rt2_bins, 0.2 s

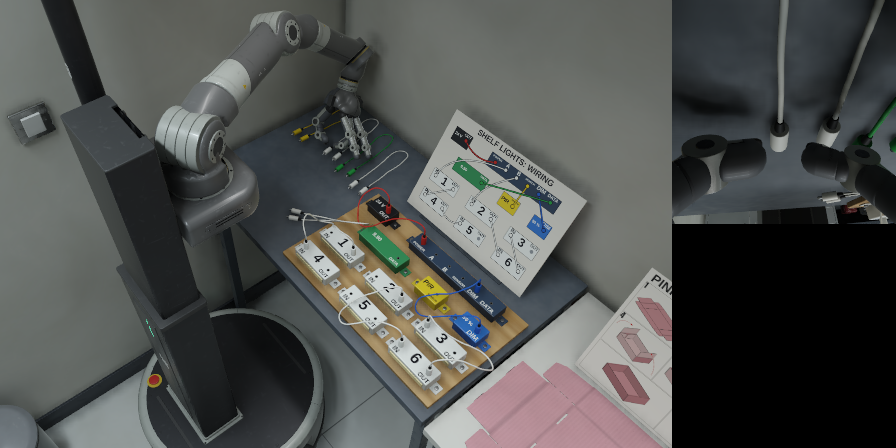R 570 188 844, -53 -21 -82, 19 -97 13, 22, tips 0 -24 158, 30 124 157, 0 22 160, -30 125 157. Base. Camera -321 -952 2187, 40 50 -76, 78 -63 0

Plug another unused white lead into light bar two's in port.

0 128 128 119 128 128 128 217 128 128 128 128 128 128 128 128 128 128 128 128 128 128 128
